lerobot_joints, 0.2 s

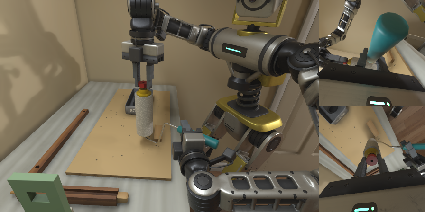R joints 106 8 -89 75 -74 97 -154, 460 12 248, -1 0 -100, -66 75 1, 30. L joints 43 52 -58 87 155 -82 -9, 376 134 141, -34 -94 1, -1 0 -100, 25. Torso joints 399. Base. Camera 622 490 448, -37 -80 -48, -92 40 4
{"right_j1.pos": 106.3, "right_j2.pos": 8.2, "right_j3.pos": -89.2, "right_j4.pos": 74.6, "right_j5.pos": -74.5, "right_j6.pos": 97.3, "right_j7.pos": -153.9, "right_grip.pos": 27, "left_j1.pos": 42.8, "left_j2.pos": 52.5, "left_j3.pos": -58.2, "left_j4.pos": 86.5, "left_j5.pos": 155.3, "left_j6.pos": -81.9, "left_j7.pos": -9.1, "left_grip.pos": 23, "t1.pos": 398.5, "forward.pos": 0.0, "left.pos": 0.0, "turn_left.pos": 0.0}

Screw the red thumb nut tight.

{"right_j1.pos": 107.1, "right_j2.pos": 8.1, "right_j3.pos": -90.5, "right_j4.pos": 74.3, "right_j5.pos": -73.1, "right_j6.pos": 96.5, "right_j7.pos": -130.9, "right_grip.pos": 0, "left_j1.pos": 42.7, "left_j2.pos": 52.4, "left_j3.pos": -58.1, "left_j4.pos": 86.5, "left_j5.pos": 155.5, "left_j6.pos": -81.9, "left_j7.pos": -9.4, "left_grip.pos": 0, "t1.pos": 398.6, "forward.pos": -0.2, "left.pos": 0.0, "turn_left.pos": 0.0}
